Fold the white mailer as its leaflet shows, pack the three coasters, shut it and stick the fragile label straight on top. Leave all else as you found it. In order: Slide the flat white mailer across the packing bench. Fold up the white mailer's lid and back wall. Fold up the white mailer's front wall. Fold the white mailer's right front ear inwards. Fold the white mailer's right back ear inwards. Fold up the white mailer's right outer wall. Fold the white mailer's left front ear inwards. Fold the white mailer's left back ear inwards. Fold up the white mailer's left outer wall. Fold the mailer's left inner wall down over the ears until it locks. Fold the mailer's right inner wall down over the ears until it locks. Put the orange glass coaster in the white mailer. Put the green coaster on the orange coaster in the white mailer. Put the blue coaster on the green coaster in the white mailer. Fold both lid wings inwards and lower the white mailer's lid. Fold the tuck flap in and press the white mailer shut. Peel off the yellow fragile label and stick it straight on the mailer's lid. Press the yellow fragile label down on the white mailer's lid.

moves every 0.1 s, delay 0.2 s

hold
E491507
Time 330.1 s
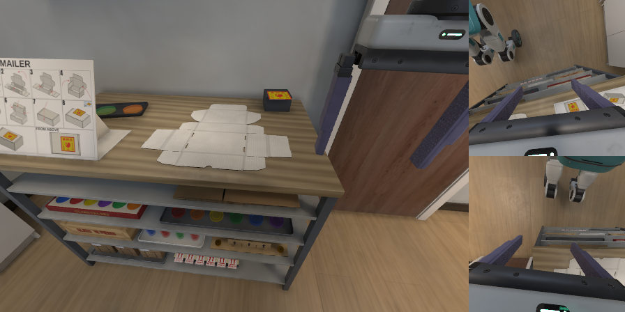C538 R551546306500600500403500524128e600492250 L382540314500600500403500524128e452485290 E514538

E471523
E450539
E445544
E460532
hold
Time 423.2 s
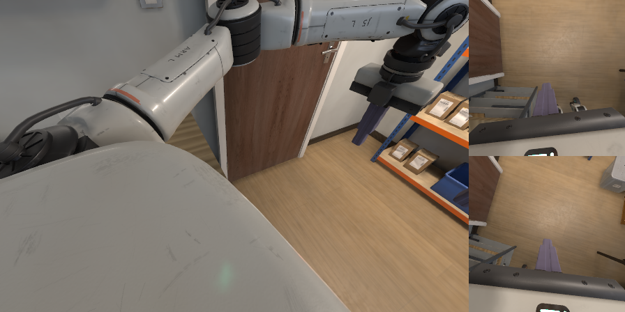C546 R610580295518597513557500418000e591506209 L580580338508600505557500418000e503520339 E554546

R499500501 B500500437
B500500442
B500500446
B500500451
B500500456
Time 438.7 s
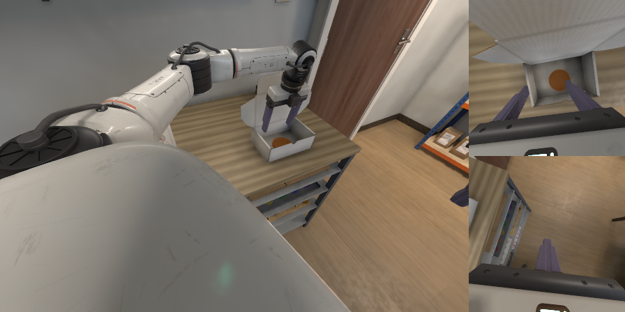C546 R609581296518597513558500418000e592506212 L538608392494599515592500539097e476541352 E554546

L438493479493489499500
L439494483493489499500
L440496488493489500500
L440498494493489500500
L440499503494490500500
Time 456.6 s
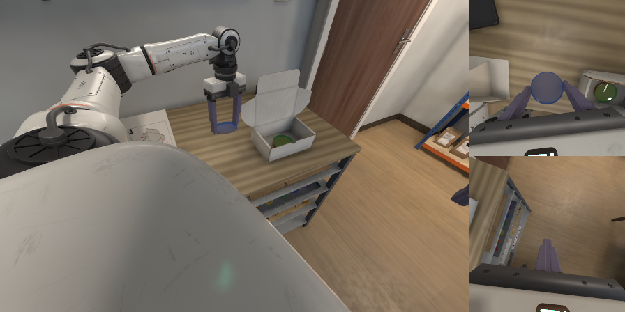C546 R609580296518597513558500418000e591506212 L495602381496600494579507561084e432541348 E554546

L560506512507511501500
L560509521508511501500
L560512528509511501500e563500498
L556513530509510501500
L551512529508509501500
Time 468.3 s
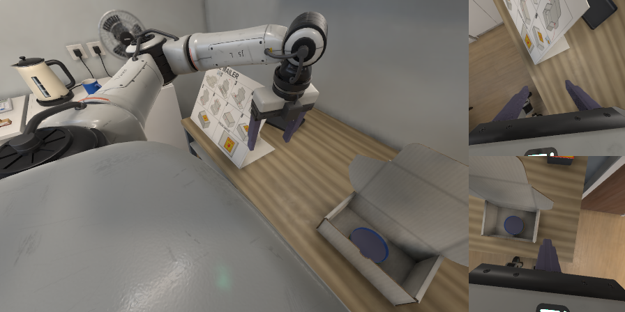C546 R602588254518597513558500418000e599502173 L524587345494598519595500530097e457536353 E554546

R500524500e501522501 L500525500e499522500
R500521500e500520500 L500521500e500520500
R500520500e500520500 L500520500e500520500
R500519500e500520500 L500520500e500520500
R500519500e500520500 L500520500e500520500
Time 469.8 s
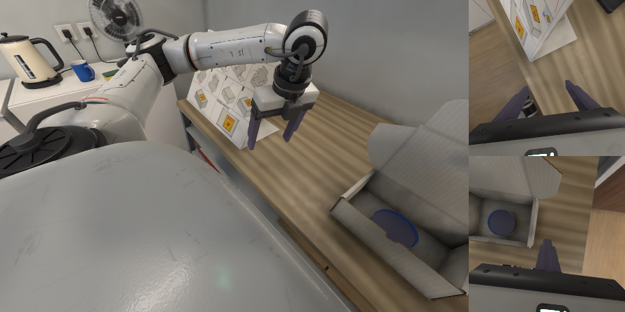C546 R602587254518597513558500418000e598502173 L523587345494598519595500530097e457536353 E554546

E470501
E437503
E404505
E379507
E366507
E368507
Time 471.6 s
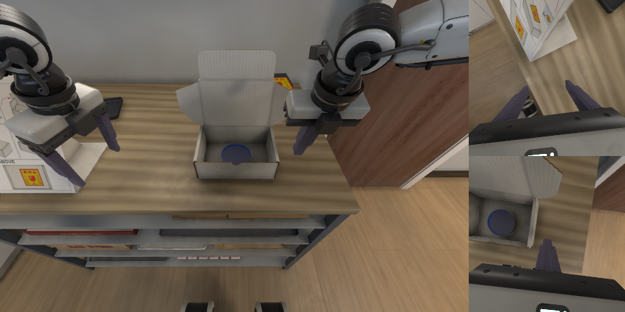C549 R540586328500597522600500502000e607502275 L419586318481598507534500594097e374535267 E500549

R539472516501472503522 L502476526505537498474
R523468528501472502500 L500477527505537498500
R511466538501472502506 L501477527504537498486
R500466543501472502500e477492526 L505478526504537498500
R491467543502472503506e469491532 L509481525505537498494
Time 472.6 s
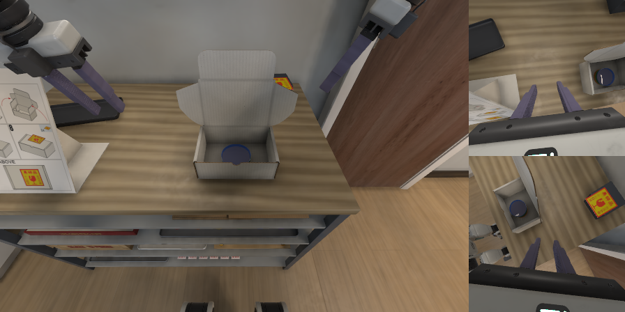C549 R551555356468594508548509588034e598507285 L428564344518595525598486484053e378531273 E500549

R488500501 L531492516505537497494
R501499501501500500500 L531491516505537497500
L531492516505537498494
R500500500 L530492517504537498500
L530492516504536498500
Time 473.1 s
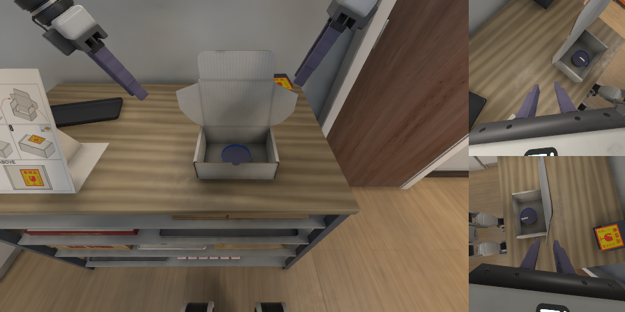C549 R538554357465594502529508595034e592508289 L443560352535592515568485428040e387531283 E500549

L528493515505533498500
L524494514505530499500
L517495511504523499500
L508497505502511500500
R500500500
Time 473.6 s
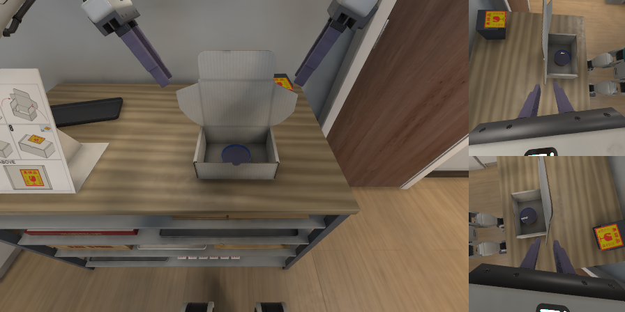C549 R539554357466594503529508595034e592508289 L459556360542590495510490401034e412524297 E500549

L499500501
hold
L500500500500500500500
hold
R498505500500501500497 L502505499500498500497
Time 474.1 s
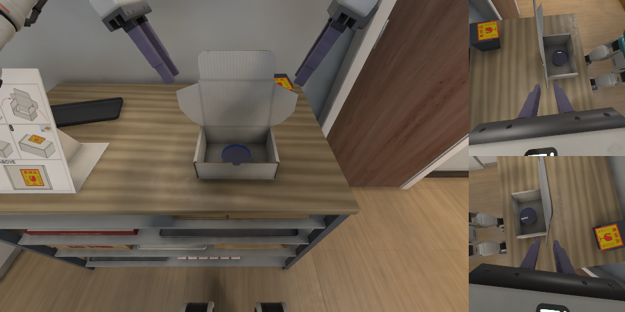C549 R539554357465594503529508595034e592508289 L461555362542591493500492400034e419522298 E500549

R494516499500505499497 L508516498500494501500
R491525499500506498500 L512524496500494502500
R490526500 L513525497500497501500
R493520500500501500500 L510519499500499500500
R497510500 L504510499
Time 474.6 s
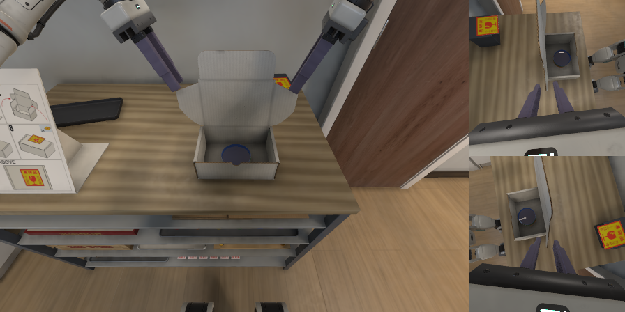C549 R536560357467594505535507594033e594509289 L464561361540591495506492401031e414527298 E500549

hold
hold
R500500500500500500469 L500500500500500500469
hold
hold
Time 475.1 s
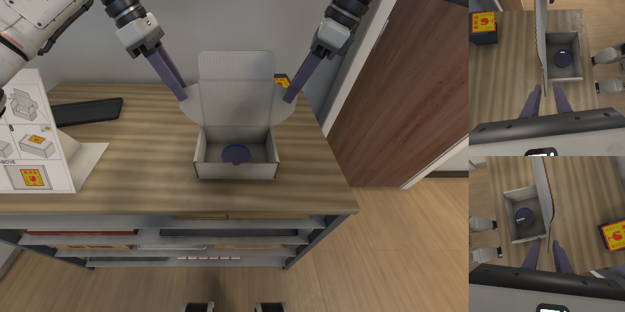C549 R534566357467594505535507593031e594511289 L467566360540591496507492401031e412530298 E500549

hold
hold
hold
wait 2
R501500499501500500500 L501500497501492501500
R500500498502501500500 L502500493502483503500
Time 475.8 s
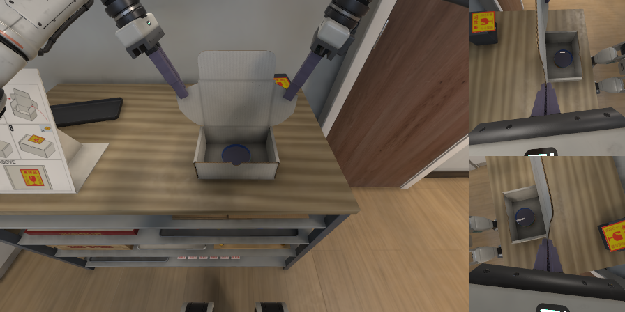C549 R534566357467594505535508593002e594511289 L467566360540591496507492401002e412530298 E500549

R499500497502503499500 L502500491502480504500
R499500496502506498500 L502500490501480505500
R497501494502513497500 L503500490500478507500
R496501491501520495500e502483490 L505501489499476508500
R495501489500523494500e497479491 L505501489499476507500
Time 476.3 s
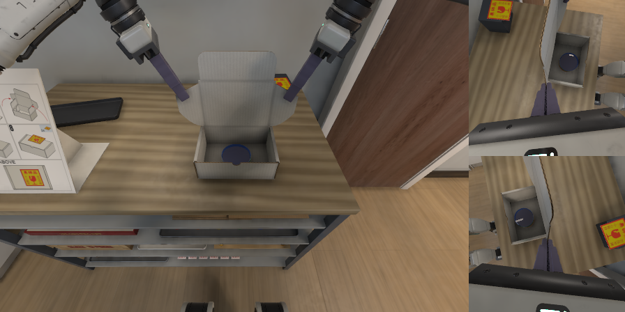C549 R534566356468594511542504591002e598509286 L468566356535593511539496408002e402531293 E500549

R495501489500524494500 L506501489500476507500
R493502489500524495500 L506502489499476506500
R493503489500524495500 L507503489499475504500
R492504488499525496500 L508504489499475504500
R491505488499525497500 L508505488499475503500
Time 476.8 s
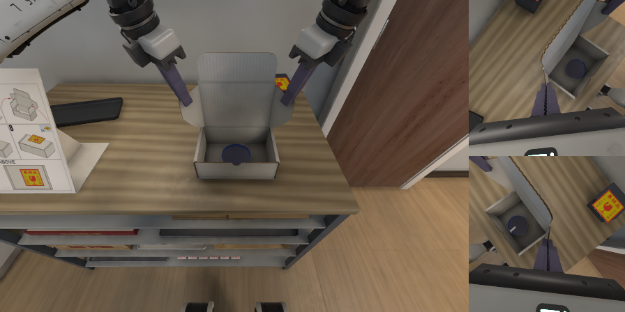C549 R531566351483596524578498563002e596499282 L470566351517596523577502436002e402528293 E500549

R491506488499524498500 L508506489498476502500
R491507489498524500500e481486499 L508507489498476500500
R491508489498524502500 L508507490498476499500e511495504
R491509489499523502500 L508509490498477498500
R493511488501517502500 L506511489501483497500
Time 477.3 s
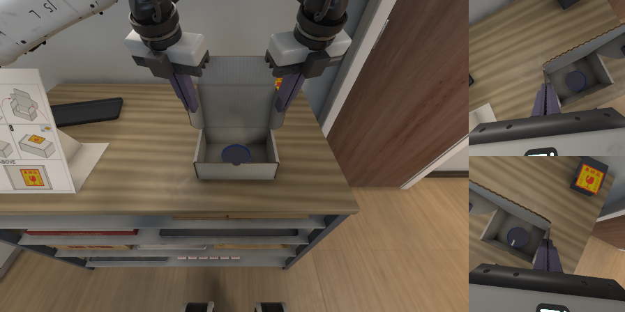C549 R528567346495595530597497525002e590493280 L474567346505595530596503474002e406526295 E500549

R495514486504511502500 L503514487504489498500
R498517485507505501500 L501517486507495499500
R499519486508501500500 L500519486508498500500
R500521487508500500500 L499520487508500500500
R500522488508500500500e500500501 L499522489508500500500
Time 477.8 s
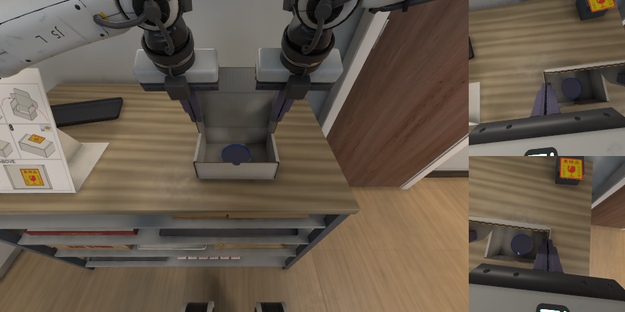C549 R525571340500590544600501498002e587485276 L477571340501590544600499501002e404527294 E500549

R500524490508500500500e501507507 L499523490508500500500
R500524492509500500500e497509511 L499524492508500500500
R501525493509500500500e496513515 L499524494508500500500
R500523495508500500500e497518518 L499523495507500501500
R500517497503500500500e499515513 L499516497503500501500
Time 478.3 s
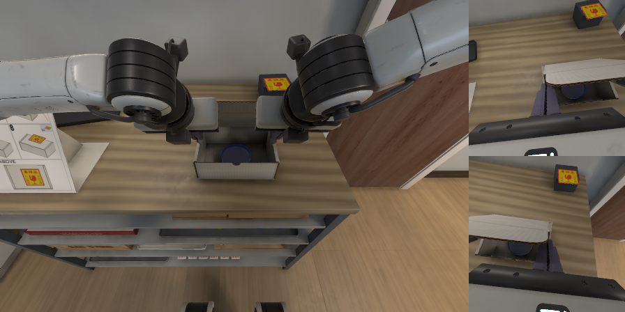C549 R525579334500579561600501498002e586486277 L477579335501579561600498500002e401531293 E500549

L499509500499500500500
hold
hold
R500501501500500500500
hold
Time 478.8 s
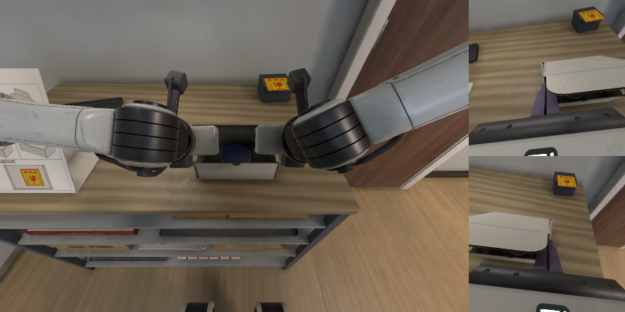C549 R525584332500573568600502498002e585490281 L477584333501573569600498500002e401535293 E500549

L499504501
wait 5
R500501501500500500514
hold
hold
hold
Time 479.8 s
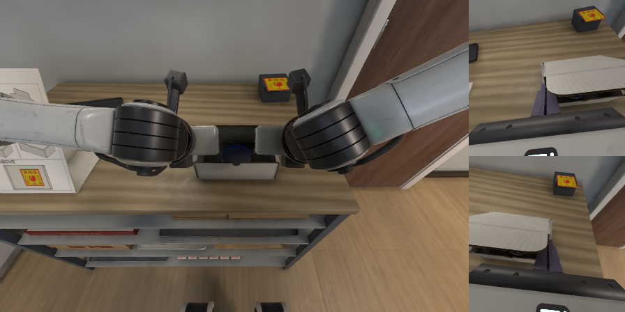C549 R525584332500573569600501498002e585490281 L477584332501573568600498500002e401535293 E500549

hold
R500500500
hold
R500497495498500500500
R499491487497500500500
R499485482497500500500
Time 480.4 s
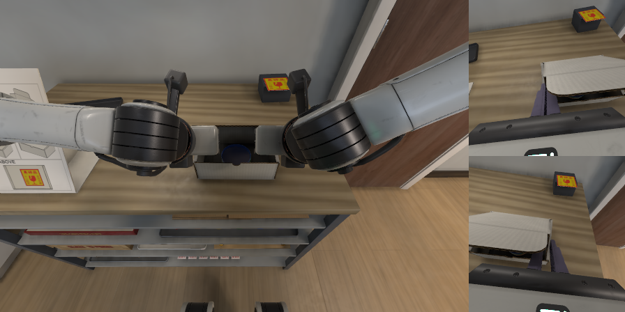C549 R525584332500573568600501498016e585490281 L477584332501573568600498500002e401535293 E500549

R500483480
R500487485499500500500e503489488
R500495494499500500503
R514498498
R537496497499500501506e545507476
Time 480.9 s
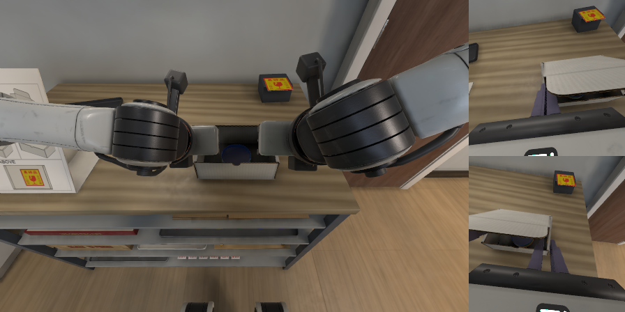C549 R525577323500575566600501498016e587485275 L477584333501573568600498500002e401535293 E500549

R540495495495499508500e565518463
R522497495488498518504e572539463
R506498497482497525500e567560470
R500498498479497529503e551562474
R497496498479497530500
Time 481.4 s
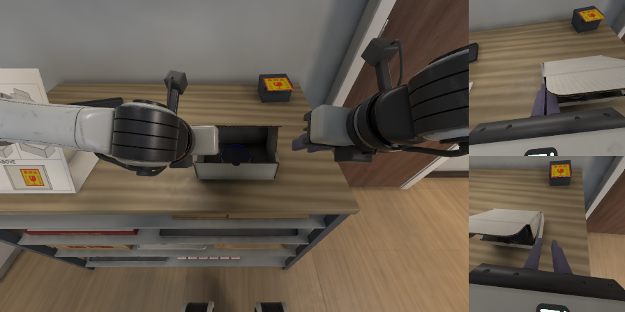C549 R538575321484582556598520499025e612494262 L477584332502573568600498500002e401535293 E500549

R493494498479497531504
R492493498478496532500
R492491498478496533503
R493489498478496534500
R493488499477497534503
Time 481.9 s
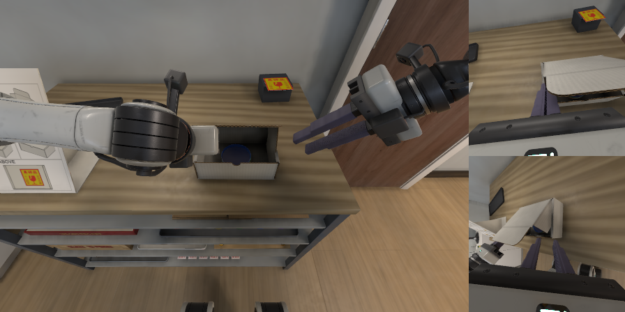C549 R535572320435573520572568485035e630520252 L477584332502573568600498500002e401535293 E500549

R494487500477497533500
R495485500478496533500
R496484501478496534500
R497484502478497534500
R499488503484498525500e492517515
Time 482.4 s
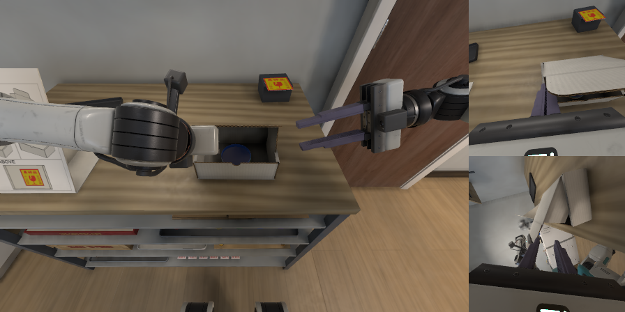C549 R533565320403522494523586454038e630533257 L477584332501573568600498500002e401535293 E500549

R500495502493499512500
R499499500498500503500
hold
hold
R494500500501500499500
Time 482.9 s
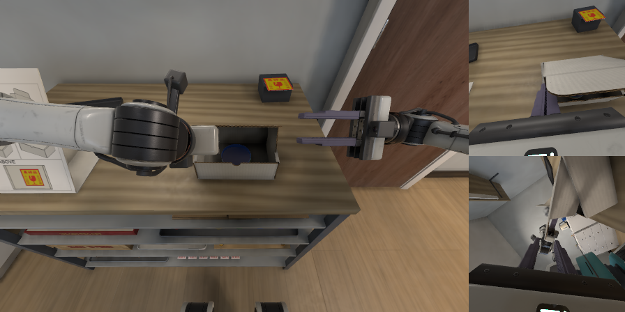C549 R532561320401491490499579438038e627540263 L477584332501573568600498500002e401535293 E500549

R483499499502500499500
R476499498502500500500
R475501499
R475501501
R475500501
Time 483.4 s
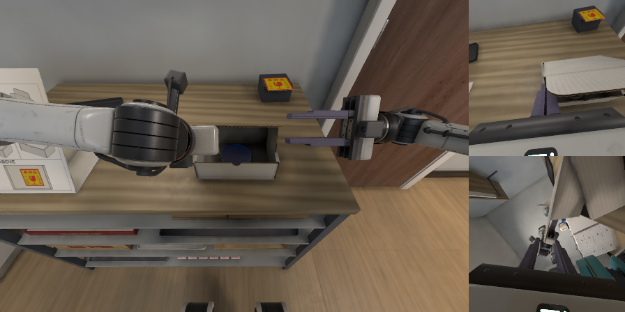C549 R523561320401492490499580440038e625541266 L477584332501573568600498500002e401535293 E500549

R482500500
R492500500
hold
R500501501500500500462
hold
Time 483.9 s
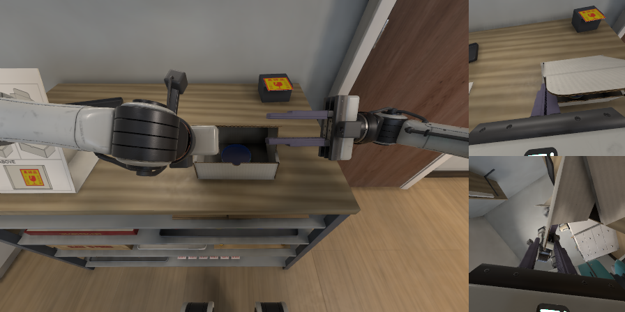C549 R516561320401492490499580440038e623541269 L477584332501573568600498500002e401535293 E500549

hold
hold
hold
hold
hold
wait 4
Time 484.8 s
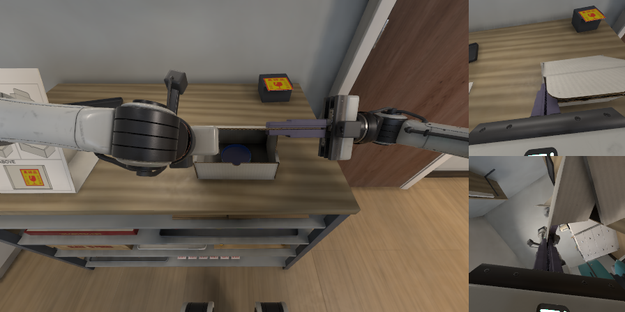C549 R516561320401492490499580440002e623541269 L477584332502573568600498500002e401535293 E500549

hold
L500500500500500500500
hold
L500500501
hold
L500500501500500500514
hold
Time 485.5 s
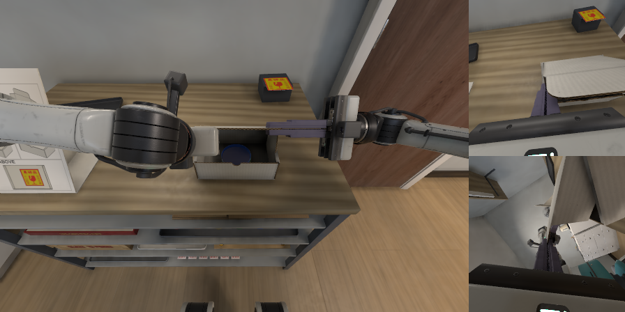C549 R516561320401491490499580440002e623541269 L477584332501573569600498500002e401535293 E500549

hold
hold
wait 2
L500500499499500500500
L499495492497500501500
L499488484
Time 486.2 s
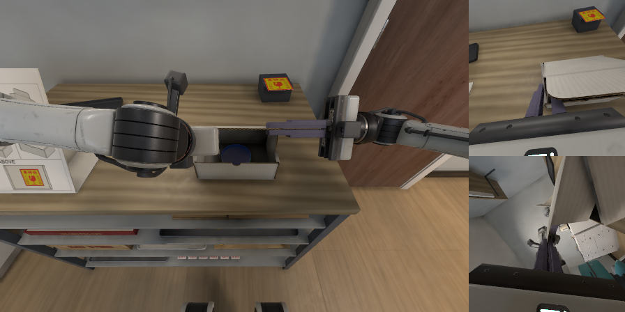C549 R516561320401491490499580440002e623541269 L477584332501573568600498500016e401535293 E500549

L500484479498501500500
L500483480
L500489487
L498496495499500500509
L479497498
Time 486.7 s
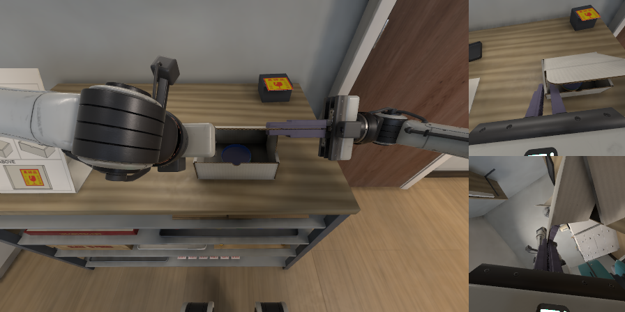C549 R516561320401491490499580440002e623541269 L477577323502575566600498499016e402531293 E500549

L460495498499501500524
L461492507496507495500
L476489522492516490518e443507444
L491486535489523485500e460506452
L502484541488527482518
